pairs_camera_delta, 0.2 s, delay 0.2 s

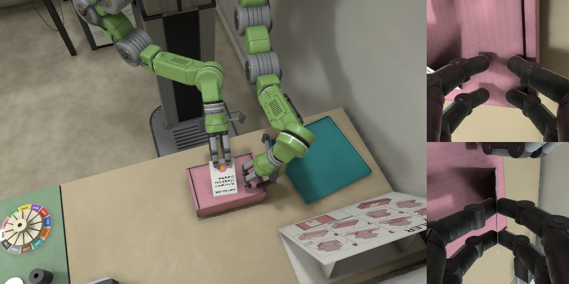R 23 60 998, 13 98 18, 12 17 -98, 0, tips 18 -6 146, 18 5 145, -18 5 147, -18 -6 146. L 125 118 1026, -32 49 81, 94 6 33, 16, tips 19 16 146, 18 -16 147, -18 -16 147, -18 16 146. Base. Camera 1826, 1 -48 -88

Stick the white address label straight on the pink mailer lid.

R: position x=+2 y=-4 z=-20 rotation rx=+0.2 ry=+0.0 rz=-0.1 thumb thumb_x=+0 thumb_y=+8 thumb_z=-4 index index_x=+0 index_y=-12 index_z=-6 middle middle_x=+0 middle_y=-15 middle_z=-7 ring ring_x=+0 ring_y=+15 ring_z=-8 | L: position x=+0 y=+1 z=+2 rotation rx=+0.2 ry=+0.0 rz=+0.0 grip=+1 thumb thumb_x=+0 thumb_y=+1 thumb_z=+0 index index_x=+0 index_y=+1 index_z=+1 middle middle_x=+0 middle_y=+0 middle_z=+0 ring ring_x=+0 ring_y=+3 ring_z=+1 | base forward=+0 left=+0 turn_left=+0.0
